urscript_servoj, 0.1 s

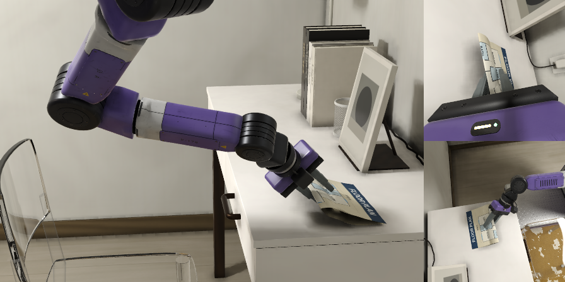R joints 52 -55 -50 120 5 -50 47, 634 335 782, 62 45 -65, 71 5 70, 26. Torso joints 455. Camera 289 -1006 1373, 8 94 -33, 100 -8 -1
servoj([0.8994, -0.9536, -0.8732, 2.0878, 0.0809, -0.8759, 0.8273])
rq_move(195)
set_torso([0.455])

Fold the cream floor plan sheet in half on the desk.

servoj([0.8528, -0.9772, -0.8410, 2.1112, 0.0926, -0.8550, 0.8231])
